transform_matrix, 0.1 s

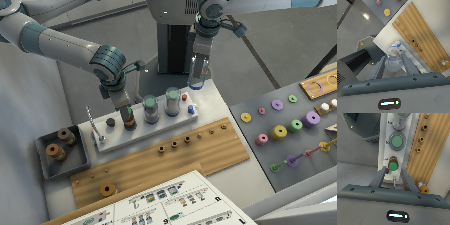R 552 -206 181, 1 -1 -100, 92 39 1, 55. L 444 47 286, 1 0 -100, 97 -23 1, 58. Base. Camera 933 -56 964, -43 1 -90, -1 100 1
right matrix: -0.387 0.922 0.009 0.552 0.922 0.387 -0.006 -0.206 -0.009 0.006 -1.000 0.181; gripper: 0.055
left matrix: 0.233 0.972 0.009 0.444 0.972 -0.233 -0.005 0.047 -0.003 0.010 -1.000 0.286; gripper: 0.058
base: 0.000 0.000 0.000

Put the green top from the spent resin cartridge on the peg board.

right matrix: -0.388 0.922 0.003 0.547 0.922 0.388 0.003 -0.199 0.002 0.003 -1.000 0.158
left matrix: 0.239 0.971 0.005 0.443 0.971 -0.239 0.001 0.050 0.002 0.005 -1.000 0.285; gripper: 0.045
